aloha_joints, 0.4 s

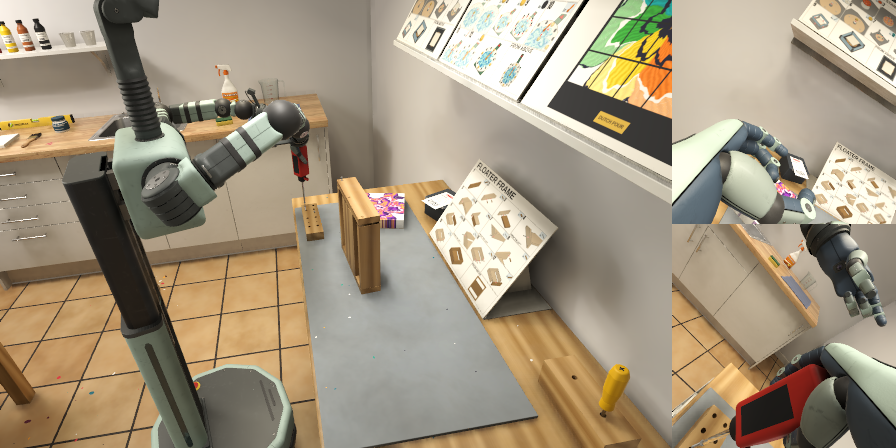R joints 113 -6 65 79 21 -14 -62, 475 214 254, 1 15 -99, 27 95 14, 25, tips -17 18 96, 19 50 103, 6 61 105, -12 61 102. L joints 120 95 60 112 11 -18 -8, 511 309 371, 28 -95 -15, -95 -29 6, 29, tips 15 -13 100, 13 -70 103, 4 -40 81, -9 -32 68. Torso joints 835. Base. Camera 107 -1086 816, 30 80 -53, 92 -39 -7
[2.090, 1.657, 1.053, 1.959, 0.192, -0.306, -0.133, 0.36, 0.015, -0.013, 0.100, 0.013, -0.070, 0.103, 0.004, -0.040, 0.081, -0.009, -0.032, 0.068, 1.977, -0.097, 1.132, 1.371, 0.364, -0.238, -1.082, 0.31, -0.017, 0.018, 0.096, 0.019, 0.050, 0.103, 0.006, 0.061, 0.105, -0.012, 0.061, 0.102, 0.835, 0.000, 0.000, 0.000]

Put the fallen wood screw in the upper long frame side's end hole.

[2.090, 1.659, 1.053, 1.960, 0.193, -0.305, -0.134, 1.00, 0.012, 0.010, 0.103, 0.017, -0.090, 0.104, 0.003, -0.089, 0.105, -0.010, -0.087, 0.103, 1.980, -0.097, 1.133, 1.374, 0.366, -0.238, -1.081, 0.12, 0.007, 0.064, 0.080, 0.017, 0.029, 0.091, 0.004, 0.044, 0.099, -0.010, 0.052, 0.099, 0.835, 0.000, 0.000, 0.000]
